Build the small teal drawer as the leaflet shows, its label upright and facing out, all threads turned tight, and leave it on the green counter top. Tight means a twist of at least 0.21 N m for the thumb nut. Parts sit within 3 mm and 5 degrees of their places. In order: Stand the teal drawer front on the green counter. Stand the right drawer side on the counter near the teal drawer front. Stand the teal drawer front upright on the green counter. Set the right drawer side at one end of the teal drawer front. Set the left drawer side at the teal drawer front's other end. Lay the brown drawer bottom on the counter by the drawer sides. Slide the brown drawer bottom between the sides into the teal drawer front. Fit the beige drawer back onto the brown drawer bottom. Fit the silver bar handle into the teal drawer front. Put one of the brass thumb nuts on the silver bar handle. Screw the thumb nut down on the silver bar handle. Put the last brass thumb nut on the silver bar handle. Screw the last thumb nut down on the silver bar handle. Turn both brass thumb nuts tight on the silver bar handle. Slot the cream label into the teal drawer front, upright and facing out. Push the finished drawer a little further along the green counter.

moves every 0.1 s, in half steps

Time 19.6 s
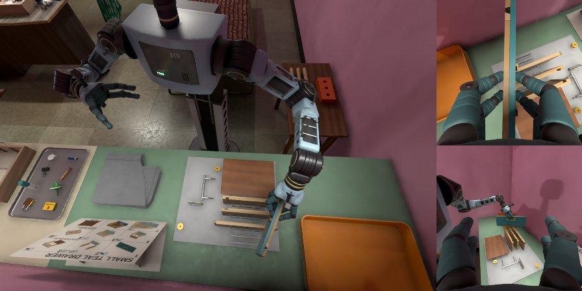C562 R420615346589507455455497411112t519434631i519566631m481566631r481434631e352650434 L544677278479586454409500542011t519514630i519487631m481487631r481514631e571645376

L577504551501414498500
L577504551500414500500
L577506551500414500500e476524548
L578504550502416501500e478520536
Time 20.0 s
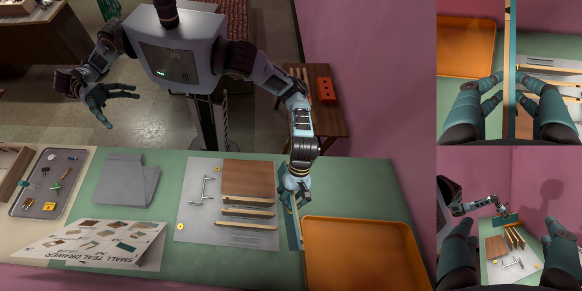C562 R420615346589507454455497411112t519434631i519566631m481566631r481434631e352650434 L557678285503586449400500495011t519514630i519487631m481487631r481514631e567650387

L578506550503416500500e479518525
L578504550503414500500e480520515
L577506549501414498500e479520506
L577504549501414498500e481520497
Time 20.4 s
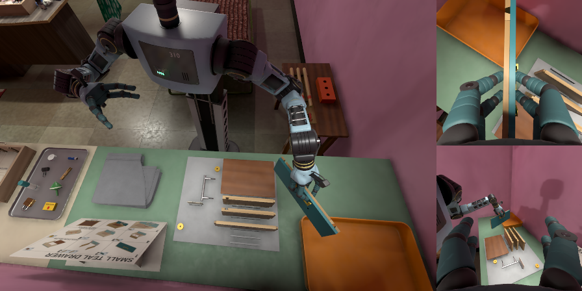C562 R420615346589507454455497411112t519434631i519566631m481566631r481434631e352650434 L571679293525586456414499449011t519514630i519487631m481487631r481514631e564653390

L575504547503414500500e482520490
L577504549503414500500e486518483
L577506549502414501500t500477488i500537474m500537474r500463474e488516477
L577506549503414500500e490514471
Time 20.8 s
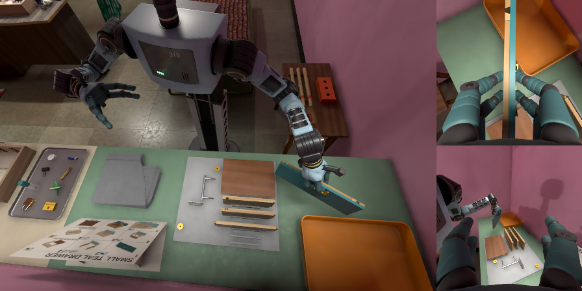C562 R420615346589507454455497411112t519434631i519566631m481566631r481434631e352650434 L584679301542587473447499415011t519514630i519487631m481487631r481514631e561656388

L574508546503416500500e491512467
L571516543503422500500e480520462
L557548535501436498500e456538466
L541580529502452501500e430556468
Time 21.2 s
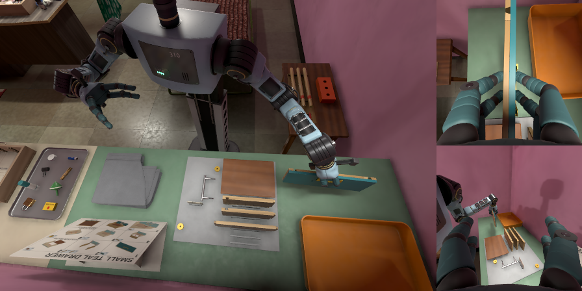C562 R420615346589507454454497411112t519434631i519566631m481566631r481434631e352650434 L597682308550586494489499401011t519514630i519487631m481487631r481514631e558659383

L520606520502470501500e411562472
L504614511e403558476
L493610505503496500500e415546481
L490598502e438530490
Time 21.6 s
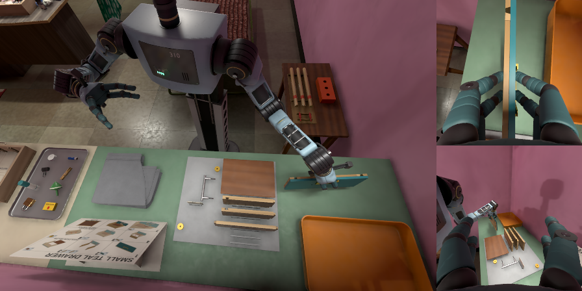C562 R420615346589507454454497411112t519434631i519566631m481566631r481434631e352650434 L601699311550587501503499400011t519514630i519487631m481487631r481514631e544668379

L490568502
L492536501
hold
hold
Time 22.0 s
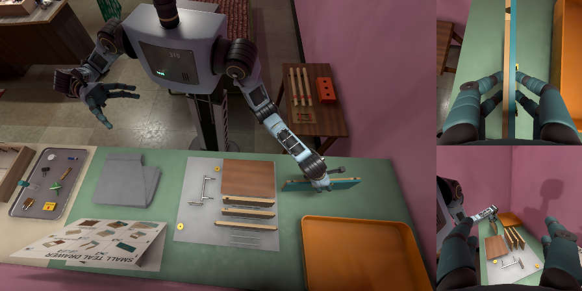C562 R420615346589507454454497411112t519434631i519566631m481566631r481434631e352650434 L600708311550587501502500400011t519514630i519487631m481487631r481514631e540670379

hold
hold
hold
hold
L497510503
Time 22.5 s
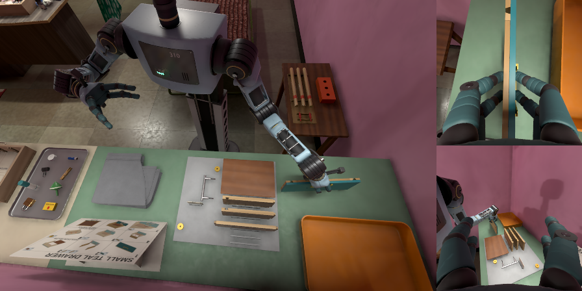C562 R420615346589507454455497411112t519434631i519566631m481566631r481434631e352650434 L600708310550587501502500400011t519514630i519487631m481487631r481514631e540670379

L497522503
L497532503500498500500e481506495
L497532503e472510490
L496522502e475508489
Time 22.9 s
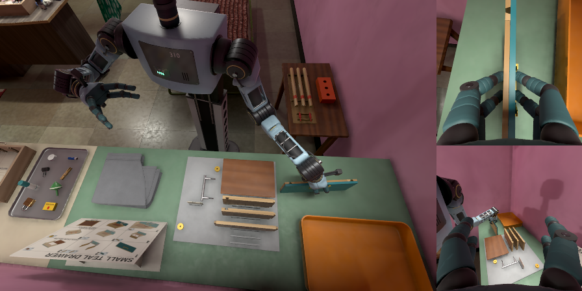C562 R420615346589507454455497411112t519434631i519566631m481566631r481434631e352650434 L600713310550587502503500400011t519514630i519487631m481487631r481514631e538671378

hold
hold
hold
hold
hold
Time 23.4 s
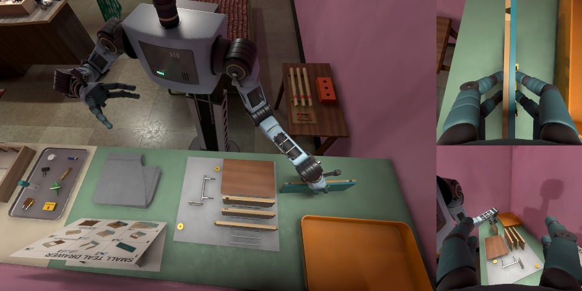C562 R420615346589507454455497411112t519434631i519566631m481566631r481434631e352650434 L599714310550587502503500400011t519514630i519487631m481487631r481514631e536671377

R497500500
R487504494496506505500e507508498
R469512481493516512500e519522495
R437522463491530524500e535538493
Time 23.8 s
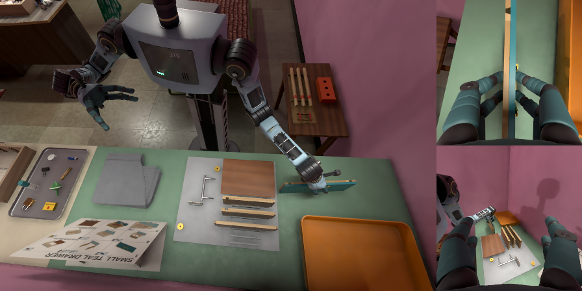C562 R417616344586509450451493413112t519434631i519566631m481566631r481434631e353652434 L599714310550587502503500400011t519514630i519487631m481487631r481514631e536671377

R401534443491546532500e553554487
R358550430496564539500e569564483
R312570431508582538500e585570480
R270594448523600532500e600570477
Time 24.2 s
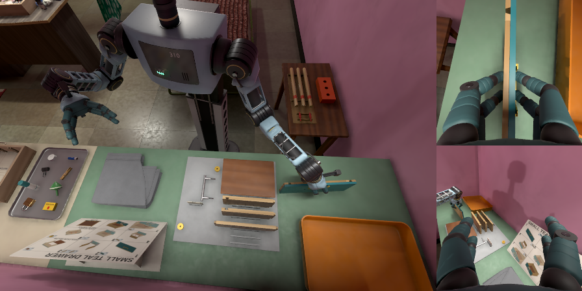C562 R398623333566521428430480431112t519434631i519566631m481566631r481434631e363661431 L599714310550587502503500400011t519514630i519487631m481487631r481514631e536671377

R246620483542610522500e611566476
R244648528556616508500e617556473
R267668576566614493500e617546473
R310678612569606483500e610536475
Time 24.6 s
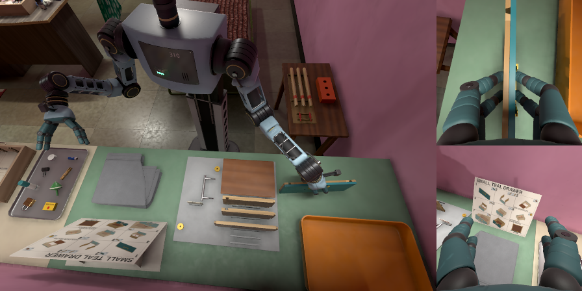C562 R356646333512546412403486479112t519434631i519566631m481566631r481434631e382671428 L599714310550587502503500400011t519514630i519487631m481487631r481514631e536671377

R362666627567592476500e596524476
R411640619557574475500e575514479 Lt500478489r500463475
R451600592542552481500e551506486
R478558557526530488500e528504492
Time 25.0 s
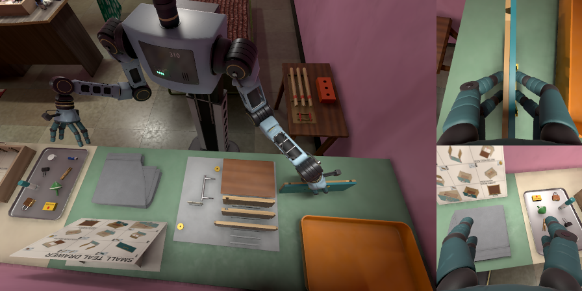C562 R336672353485574434403500523112t519434631i519566631m481566631r481434631e396675424 L599714310550587502503500400011t519514630i519487631m481487631r481514631e536671377

Re511502496
hold
hold
hold
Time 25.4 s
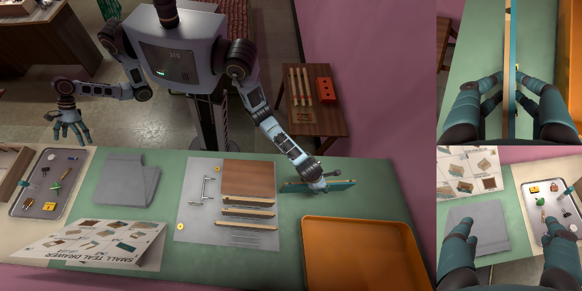C562 R336674355483577438404500526112t519434631i519566631m481566631r481434631e397675424 L599714310550587502503500400011t519514630i519487631m481487631r481514631e536671377

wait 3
R499498504
hold
hold
R497500503
hold
hold
L500500503t500480491i500534477m500535477r500466478
Lt500491497i500517492m500517492r500483493
Lt500501500i500499500m500499500r500501500
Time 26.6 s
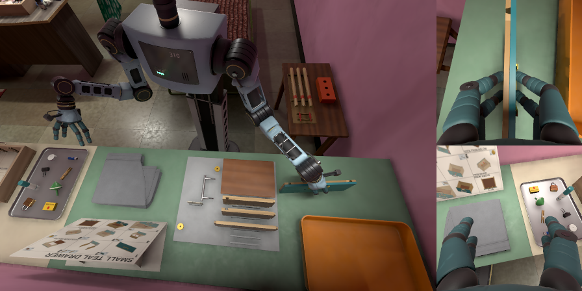C562 R335674355483577438404500526112t519434631i519566631m481566631r481434631e397675424 L599714310550587502503500400012t519515630i519486631m481486631r481515631e536671377

Lt500502500i500497500m500497500r500502500
Lt500504500i500496500m500496500r500504500
Lt500509500i500490500m500490500r500509500
Lt500509500r500509500
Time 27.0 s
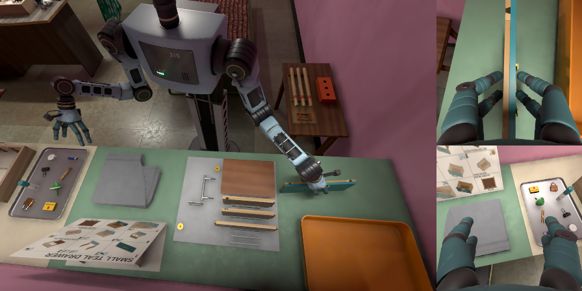C562 R335674355483577438404500526112t519434631i519566631m481566631r481434631e397675424 L599714310550587502503500400022t519520631i519481631m481481631r481519631e536671377

Lt500505500r500506500
hold
Li500499500m500499500
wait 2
L499496502
L499476502
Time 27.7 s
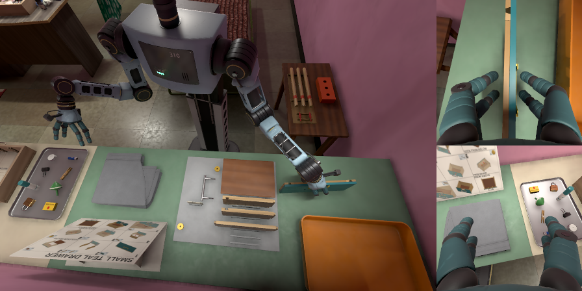C562 R335674355483577438404500526112t519434631i519566631m481566631r481434631e397675424 L599714310550587502503500400034t519525631i519475631m481475631r481525631e536671377

L499448502
L493424502499508502500
L485414503499520502500
L470432501500540503500e512496536
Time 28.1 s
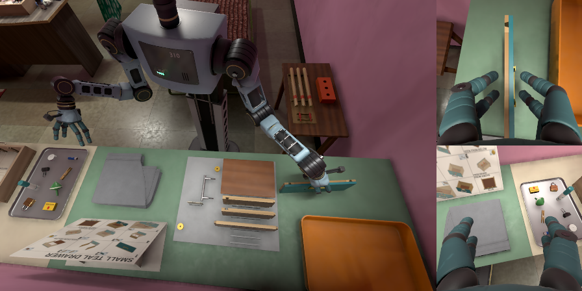C562 R336674355483577438404500526112t519434631i519566631m481566631r481434631e397675424 L598704310550587499499500400034t519525631i519475631m481475631r481525631e537671377

L457460501502558504500e509496555
L448484500503572505500e509494567
L442496501503580505500e508490572
L438500500502584507500e511486571
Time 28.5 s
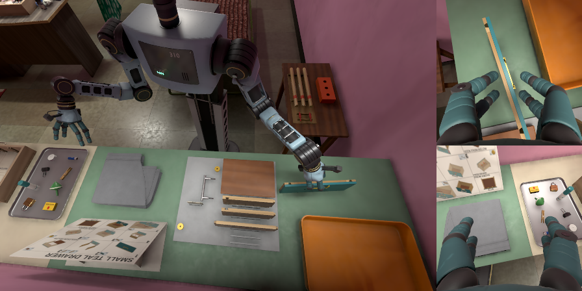C562 R335674355483577438404500526112t519434631i519566631m481566631r481434631e397675424 L591699310544588483463501407034t519525631i519475631m481475631r481525631e538670387

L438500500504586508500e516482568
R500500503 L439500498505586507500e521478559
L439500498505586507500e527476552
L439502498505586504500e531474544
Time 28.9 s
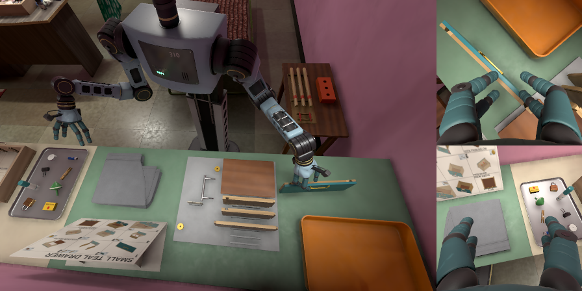C562 R335674355483577438404500526112t519434631i519566631m481566631r481434631e397675424 L580699309529590468424501435034t519525631i519475631m481475631r481525631e541667397

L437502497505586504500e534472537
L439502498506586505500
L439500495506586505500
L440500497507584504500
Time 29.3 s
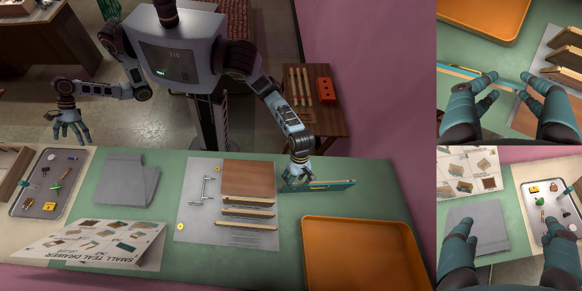C562 R335674355483577438404500526112t519434631i519566631m481566631r481434631e397675424 L569699308510592461403501478034t519525631i519475631m481475631r481525631e547663402

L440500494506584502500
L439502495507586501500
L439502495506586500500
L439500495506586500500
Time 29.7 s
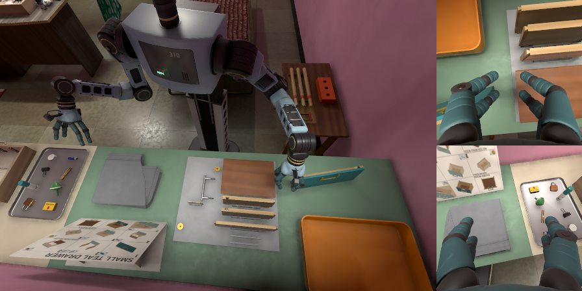C562 R336674355483577438404500526112t519434631i519566631m481566631r481434631e397675424 L559700307492593465403501526034t519525631i519475631m481475631r481525631e554659401

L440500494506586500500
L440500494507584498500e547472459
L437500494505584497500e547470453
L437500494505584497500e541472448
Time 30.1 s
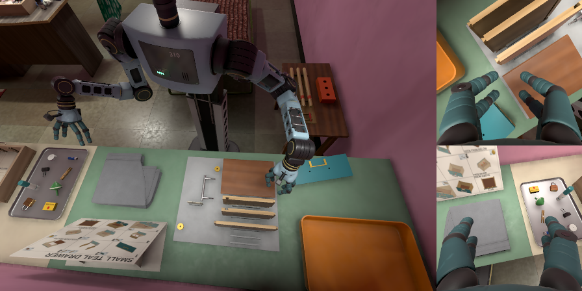C562 R336674355483577438404500526112t519434631i519566631m481566631r481434631e397675424 L549700306478595475426501568034t519525631i519475631m481475631r481525631e561654395

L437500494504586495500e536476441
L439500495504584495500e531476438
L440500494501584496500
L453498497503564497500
